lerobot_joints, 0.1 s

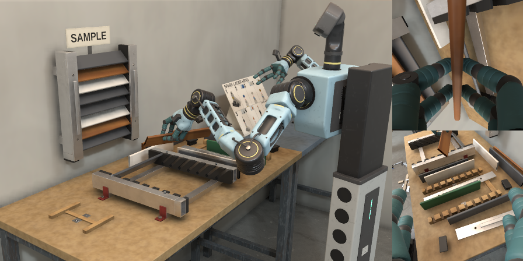R joints 44 47 -16 103 113 -87 56, 468 -150 322, 5 88 -48, 98 -13 -13, 112, tips 19 -66 131, 19 66 131, -19 66 131, -19 -66 131. L joints -19 51 32 130 41 -82 7, 454 457 176, 64 22 -74, -77 16 -62, 3, tips 19 10 130, 19 -10 131, -19 -10 131, -19 10 131. Torso joints 699. Base. Camera -804 1476 694, 70 -65 -29, -68 -74 1
{"right_j1.pos": 44.2, "right_j2.pos": 47.3, "right_j3.pos": -16.2, "right_j4.pos": 103.4, "right_j5.pos": 112.9, "right_j6.pos": -87.1, "right_j7.pos": 55.6, "right_grip.pos": 100, "right_thumb_x.pos": 18.6, "right_thumb_y.pos": -65.8, "right_thumb_z.pos": 131.2, "right_index_x.pos": 18.6, "right_index_y.pos": 65.7, "right_index_z.pos": 131.2, "right_middle_x.pos": -18.6, "right_middle_y.pos": 65.7, "right_middle_z.pos": 131.2, "right_ring_x.pos": -18.6, "right_ring_y.pos": -65.7, "right_ring_z.pos": 131.2, "left_j1.pos": -18.8, "left_j2.pos": 50.7, "left_j3.pos": 32.0, "left_j4.pos": 129.9, "left_j5.pos": 41.1, "left_j6.pos": -81.8, "left_j7.pos": 6.9, "left_grip.pos": 3, "left_thumb_x.pos": 18.6, "left_thumb_y.pos": 9.7, "left_thumb_z.pos": 130.3, "left_index_x.pos": 18.6, "left_index_y.pos": -10.0, "left_index_z.pos": 130.9, "left_middle_x.pos": -18.6, "left_middle_y.pos": -10.0, "left_middle_z.pos": 130.7, "left_ring_x.pos": -18.6, "left_ring_y.pos": 9.7, "left_ring_z.pos": 130.6, "t1.pos": 699.0, "forward.pos": 0.0, "left.pos": 0.0, "turn_left.pos": 0.0}

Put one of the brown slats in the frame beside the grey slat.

{"right_j1.pos": 44.2, "right_j2.pos": 47.3, "right_j3.pos": -16.2, "right_j4.pos": 103.4, "right_j5.pos": 112.8, "right_j6.pos": -87.1, "right_j7.pos": 55.6, "right_grip.pos": 100, "right_thumb_x.pos": 18.6, "right_thumb_y.pos": -65.8, "right_thumb_z.pos": 131.2, "right_index_x.pos": 18.6, "right_index_y.pos": 65.7, "right_index_z.pos": 131.2, "right_middle_x.pos": -18.6, "right_middle_y.pos": 65.7, "right_middle_z.pos": 131.2, "right_ring_x.pos": -18.6, "right_ring_y.pos": -65.7, "right_ring_z.pos": 131.2, "left_j1.pos": -24.0, "left_j2.pos": 43.6, "left_j3.pos": 40.1, "left_j4.pos": 128.7, "left_j5.pos": 33.3, "left_j6.pos": -80.3, "left_j7.pos": 8.8, "left_grip.pos": 0, "left_thumb_x.pos": 18.6, "left_thumb_y.pos": -9.0, "left_thumb_z.pos": 120.7, "left_index_x.pos": 18.6, "left_index_y.pos": 20.5, "left_index_z.pos": 111.7, "left_middle_x.pos": -18.6, "left_middle_y.pos": 19.7, "left_middle_z.pos": 112.5, "left_ring_x.pos": -18.6, "left_ring_y.pos": -19.2, "left_ring_z.pos": 112.7, "t1.pos": 699.1, "forward.pos": 0.0, "left.pos": 0.0, "turn_left.pos": 0.0}
